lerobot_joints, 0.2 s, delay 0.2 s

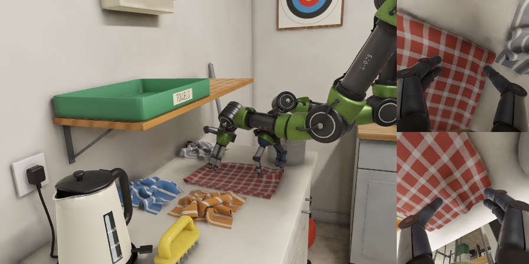R joints -24 -2 105 -159 71 -34, 450 -17 41, -1 -2 -100, -54 -84 2, 77, tips 0 -47 145, 12 47 147, -12 47 147. L joints -20 21 71 32 -54 106, 665 -16 39, 37 1 -93, 23 -97 8, 78, tips 0 48 146, 12 -47 146, -12 -47 147. Torso joints 760. Base. Camera 176 1068 482, 44 -86 -26, -89 -44 -5
{"right_j1.pos": -24.1, "right_j2.pos": -2.3, "right_j3.pos": 105.4, "right_j4.pos": -158.8, "right_j5.pos": 70.6, "right_j6.pos": -34.3, "right_grip.pos": 61, "right_thumb_x.pos": 0.0, "right_thumb_y.pos": -47.5, "right_thumb_z.pos": 145.5, "right_index_x.pos": 11.5, "right_index_y.pos": 46.7, "right_index_z.pos": 146.8, "right_middle_x.pos": -11.5, "right_middle_y.pos": 46.7, "right_middle_z.pos": 146.7, "left_j1.pos": -19.5, "left_j2.pos": 20.9, "left_j3.pos": 71.5, "left_j4.pos": 32.4, "left_j5.pos": -54.0, "left_j6.pos": 105.7, "left_grip.pos": 62, "left_thumb_x.pos": 0.0, "left_thumb_y.pos": 47.8, "left_thumb_z.pos": 145.6, "left_index_x.pos": 11.5, "left_index_y.pos": -46.9, "left_index_z.pos": 146.4, "left_middle_x.pos": -11.5, "left_middle_y.pos": -47.0, "left_middle_z.pos": 146.7, "t1.pos": 759.8, "forward.pos": 0.0, "left.pos": 0.0, "turn_left.pos": 0.0}

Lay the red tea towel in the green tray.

{"right_j1.pos": -24.2, "right_j2.pos": -2.2, "right_j3.pos": 103.2, "right_j4.pos": -158.6, "right_j5.pos": 68.6, "right_j6.pos": -35.0, "right_grip.pos": 62, "right_thumb_x.pos": 0.0, "right_thumb_y.pos": -47.7, "right_thumb_z.pos": 145.4, "right_index_x.pos": 11.5, "right_index_y.pos": 47.6, "right_index_z.pos": 146.7, "right_middle_x.pos": -11.5, "right_middle_y.pos": 47.6, "right_middle_z.pos": 146.6, "left_j1.pos": -17.9, "left_j2.pos": 29.9, "left_j3.pos": 57.9, "left_j4.pos": 34.4, "left_j5.pos": -59.9, "left_j6.pos": 108.2, "left_grip.pos": 62, "left_thumb_x.pos": 0.0, "left_thumb_y.pos": 48.1, "left_thumb_z.pos": 145.6, "left_index_x.pos": 11.5, "left_index_y.pos": -47.3, "left_index_z.pos": 146.4, "left_middle_x.pos": -11.5, "left_middle_y.pos": -47.4, "left_middle_z.pos": 146.7, "t1.pos": 759.9, "forward.pos": 0.0, "left.pos": 0.1, "turn_left.pos": 0.0}
